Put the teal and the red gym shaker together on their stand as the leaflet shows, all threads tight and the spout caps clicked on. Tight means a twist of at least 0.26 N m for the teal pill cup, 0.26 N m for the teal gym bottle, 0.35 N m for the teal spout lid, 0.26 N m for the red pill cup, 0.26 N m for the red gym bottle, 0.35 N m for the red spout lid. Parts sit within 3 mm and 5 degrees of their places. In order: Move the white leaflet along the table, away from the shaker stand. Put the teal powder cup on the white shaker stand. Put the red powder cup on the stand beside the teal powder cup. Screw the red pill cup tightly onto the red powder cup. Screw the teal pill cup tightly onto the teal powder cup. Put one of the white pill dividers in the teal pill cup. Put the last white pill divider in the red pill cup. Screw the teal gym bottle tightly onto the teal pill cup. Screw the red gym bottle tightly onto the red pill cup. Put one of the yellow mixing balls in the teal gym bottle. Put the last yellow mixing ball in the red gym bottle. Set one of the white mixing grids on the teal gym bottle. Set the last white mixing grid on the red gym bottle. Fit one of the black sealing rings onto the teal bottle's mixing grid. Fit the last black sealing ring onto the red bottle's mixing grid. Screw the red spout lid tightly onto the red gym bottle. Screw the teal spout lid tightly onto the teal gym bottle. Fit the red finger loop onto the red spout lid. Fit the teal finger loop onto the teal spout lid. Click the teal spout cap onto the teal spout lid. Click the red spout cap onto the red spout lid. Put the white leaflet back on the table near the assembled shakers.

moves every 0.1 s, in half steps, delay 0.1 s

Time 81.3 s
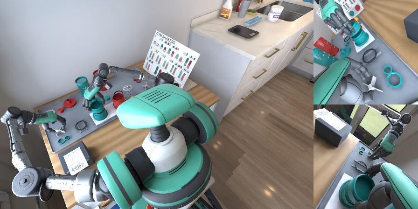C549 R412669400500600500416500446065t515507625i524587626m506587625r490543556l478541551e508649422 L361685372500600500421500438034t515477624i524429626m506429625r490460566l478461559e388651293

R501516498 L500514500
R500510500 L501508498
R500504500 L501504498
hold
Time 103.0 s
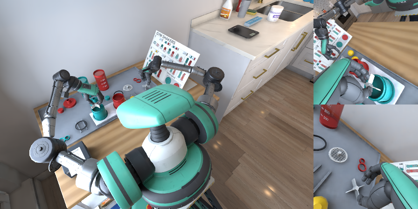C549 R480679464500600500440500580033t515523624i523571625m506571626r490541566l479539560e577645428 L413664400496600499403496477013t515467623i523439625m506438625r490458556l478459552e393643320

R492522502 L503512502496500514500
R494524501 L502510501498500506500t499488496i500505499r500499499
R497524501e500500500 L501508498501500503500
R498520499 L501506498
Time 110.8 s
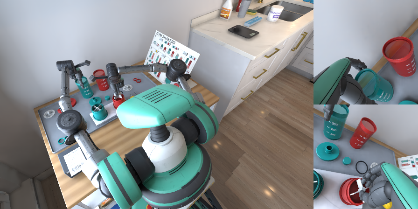C549 R438667422505599484474517595014t515533624i523562625m506562625r490543556l478541551e524630426 L379663446500600500538500408090t515505625i524401625m506401625r490460566l478461560e412634344

R501504503
R500506500502500501500
R501508496508500503500
R502508494512500503500t500512497i500495499
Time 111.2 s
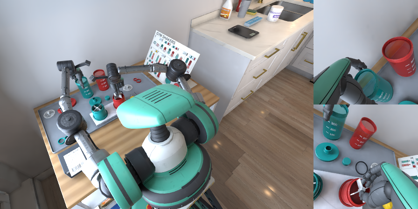C549 R437667423504599484474517595014t515533624i523562625m506562625r490543556l478541551e524630427 L379664446500600500538500408090t515505625i524401625m506401625r490460566l478461560e412634344

R503506492517500504500
R503504492518500505500
R503504492516500505500
R503502495511500502500
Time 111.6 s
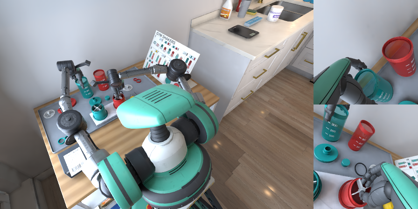C549 R438669422502600494474507596014t515533624i524562625m506562625r490543556l478541551e524630427 L379664446500600500538500408090t515505625i524401625m506401625r490460566l478461560e412634344

L500500500
R498498499502500501500
hold
R501500498
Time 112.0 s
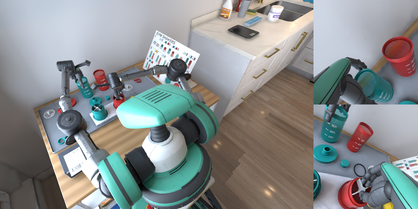C549 R438670421500600500474500597014t514533624i524562625m506562625r490543556l478541551e524630426 L379664446500600500538500408090t515505625i524401625m506401625r490460566l478461560e412634344

hold
Rt501509497i499497499m500495498 Lt500499500i500503500m500503500
R501498498t500503499i500499499m500498499 Lt500493500i500509500m500509500
R501498496t500499500i500501500m500501500 Lt500489500i500512500m500512500
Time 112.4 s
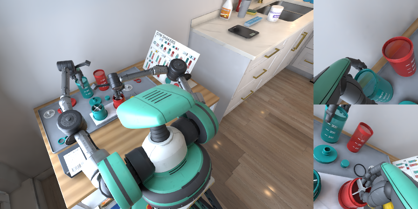C549 R438670421500600500474500597014t514533624i524562625m506562625r490543556l478541551e524630427 L379664446500600500538500408089t515505625i524401625m506401625r490460566l478461560e412634344

Rt500499500i500501500m500502500 Lt500490499i500512500m500512500
Rt500498500i500502500m500502500 Lt500491499i500511500m500511500
Rt500498500i500503500m500502500 Lt500501500i500501500m500501500
Rt500494500i500505500m500505500r500499501l500499501 Lt501488500i499503500m500503499r500500499l501499499
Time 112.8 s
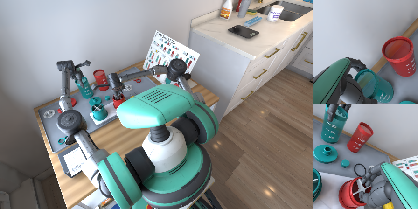C549 R438670421500600500474500597018t514531624i524564625m507564625r490543556l478541551e524630426 L379664446500600500538500408068t515497624i524414625m506414625r490460566l478461560e412634344

R501490498m500504500r500497503l500499504 L501498498t501474499i499509500m500508499r500500497l501499497
R501480498t501496500r500498506l500499503e501486496 Lt502465496i499514499m499514497
R500470500l501499506e499480494 Lt501468496i499515499r500500497l501500497e502492501
R500466500r500500503l501499504 Lt502467495i499518498m500518497r500500497l501500498
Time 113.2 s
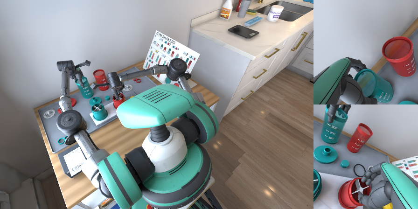C549 R438668421500600500474500597028t514525624i524568625m507568625r490540559l478540554e524628426 L379664446500600500538500408066t515494625i524414625m506413625r490460564l479460557e412634344

R500470500r500500502l501499504 Ll500500498
R503482499r500500502 Lr500500497l500500498
R503490499r500500502 Ll500500498
R500496500r500500502 Lr500499497l500499498
